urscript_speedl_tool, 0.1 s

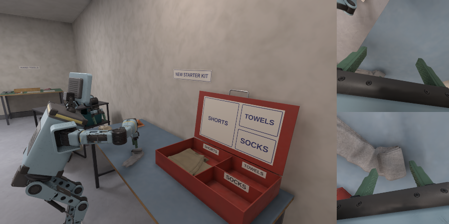R -284 668 1352, 9 100 -4, -47 7 88, 70. L -664 528 1579, 29 95 -13, 43 -1 90, 110. Base. Camera 1561, 0 26 97, 100 -1 0

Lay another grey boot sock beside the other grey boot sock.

speedl(in_tool([-0.034, -0.002, 0.077, 0.12, 0.05, 0.03]), a=5) # right
rq_move(92) # right
speedl(in_tool([0.000, 0.000, 0.000, 0.00, 0.00, 0.00]), a=5) # left
rq_move(0) # left
set_base([0.000, 0.000, 0.00])
